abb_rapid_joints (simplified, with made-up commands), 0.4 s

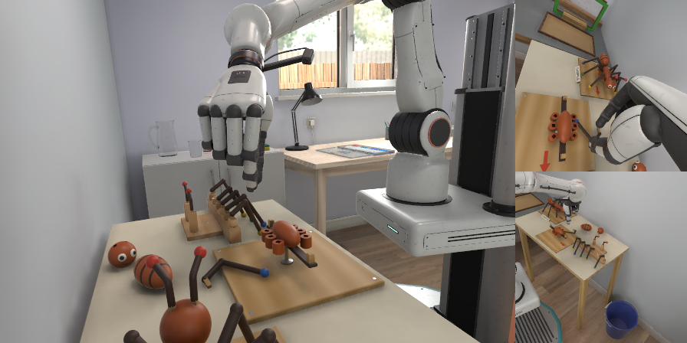R joints -14 4 109 23 61 -95, 528 246 872, 1 0 -100, 31 95 0, 7, tips 21 46 177, 22 88 178, 9 62 105, -14 57 93, -30 56 84. Torso joints 315. Base. Camera 582 763 992, -12 -97 -21, -99 13 -5
MoveAbsJ [-14.2,4.0,108.6,23.1,61.4,-94.9], v10, fine, tool0;
g_MoveTo 7.4;
Set_thumb [21.1,46.0,176.6];
Set_index [22.0,87.6,178.4];
Set_middle [9.1,61.8,105.5];
Set_ring [-13.8,57.0,93.3];
Set_little [-30.3,55.6,84.2];
Set_torso [314.7];
Set_base [0.0,0.0,0.0];

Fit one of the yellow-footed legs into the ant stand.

MoveAbsJ [-15.3,-1.2,114.3,21.6,48.5,-73.9], v60, fine, tool0;
g_MoveTo 7.6;
Set_thumb [21.0,46.4,176.6];
Set_index [21.5,87.6,177.7];
Set_middle [9.0,61.6,105.4];
Set_ring [-13.8,57.0,92.9];
Set_little [-29.8,55.7,84.1];
